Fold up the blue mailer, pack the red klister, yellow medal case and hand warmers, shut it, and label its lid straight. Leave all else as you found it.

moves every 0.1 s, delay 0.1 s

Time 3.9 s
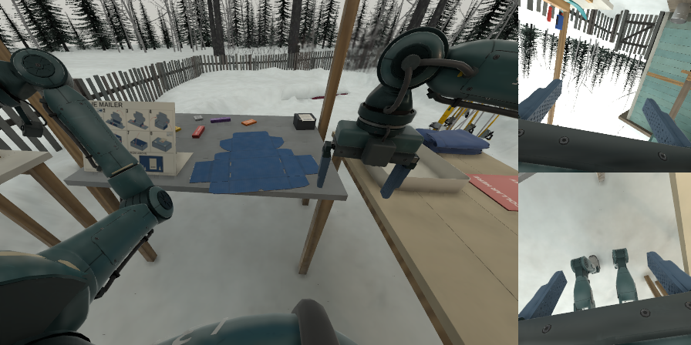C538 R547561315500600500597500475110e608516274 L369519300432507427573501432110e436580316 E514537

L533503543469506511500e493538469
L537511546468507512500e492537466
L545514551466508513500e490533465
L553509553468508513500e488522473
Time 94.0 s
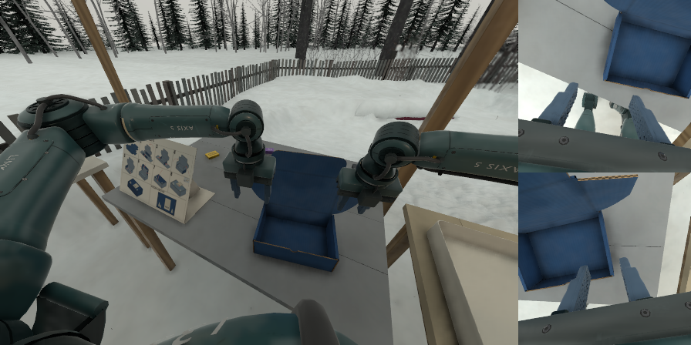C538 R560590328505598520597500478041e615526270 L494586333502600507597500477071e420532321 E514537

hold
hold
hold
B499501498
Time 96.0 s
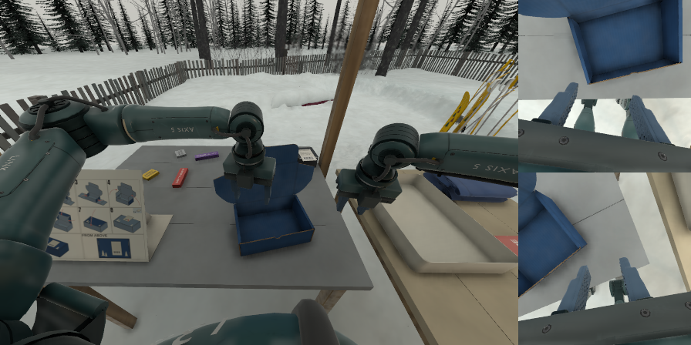C538 R560591328504598520597500478041e616526273 L494586333502600507597500477071e419532319 E514537

B491541424
B491541425
B491540425
B492540425
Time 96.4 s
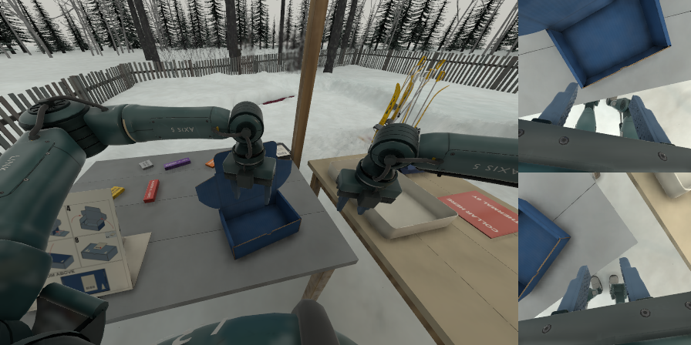C538 R560591328504598520597500478041e616526273 L494586333502600507597500477071e419531319 E514537

B492540426
B492539428
B491537430
B492536433
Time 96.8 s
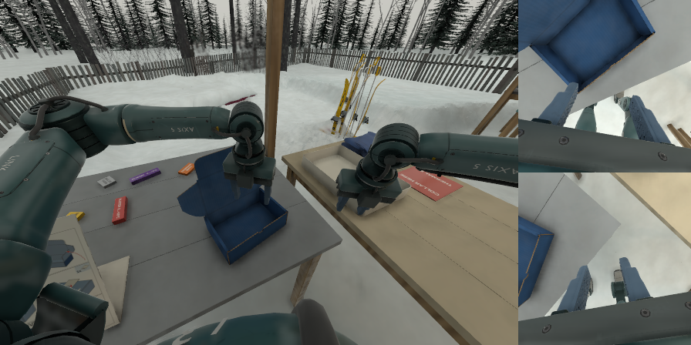C538 R560591328504598520597500478041e616526273 L494586333502600507597500477071e419532319 E514537

B492534437
B493532441
B493530445
B494527450
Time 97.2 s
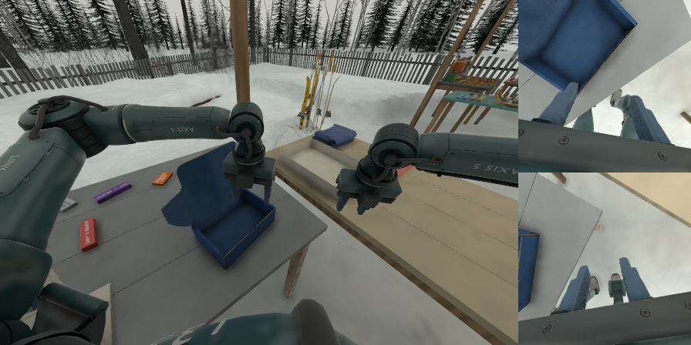C538 R560591328504598520597500478041e616526272 L494586333502600507597500477071e419532319 E514537

B494524454
B495521459
B495519465
B496515472
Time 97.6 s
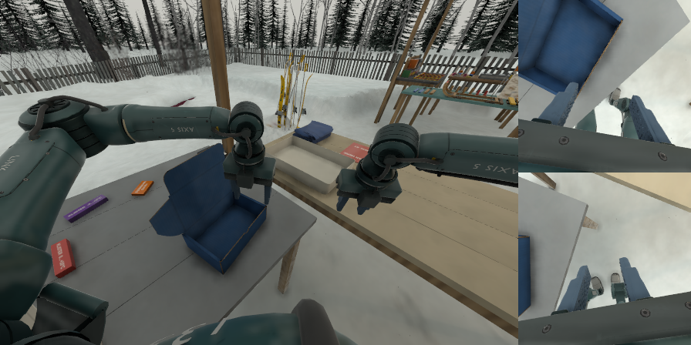C538 R560591328504598520597500478041e616526272 L494586333502600507597500477071e419532320 E514537

B497512477
B498508484
B498505490
hold
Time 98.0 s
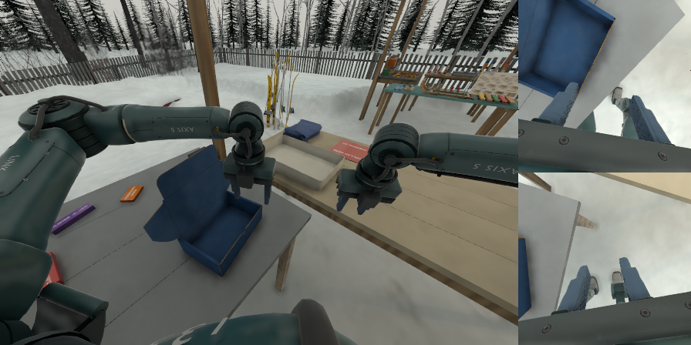C538 R560591328505598520597500478041e615526270 L494586333502600507597500477071e419531320 E514537

hold
hold
hold
hold
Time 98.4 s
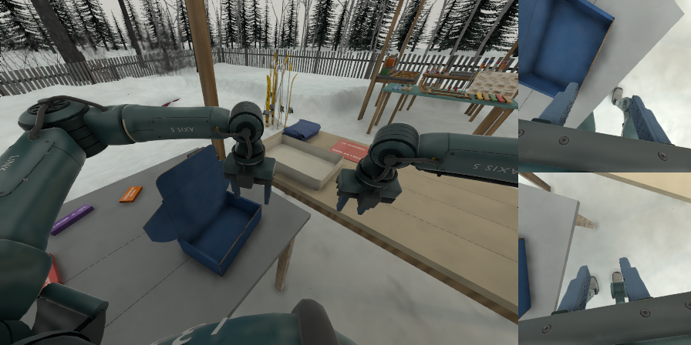C538 R560591328505598520597500478041e615526270 L494586333502600507597500477071e420531321 E514537

E503501
E521507
E552516
E584526
E605533
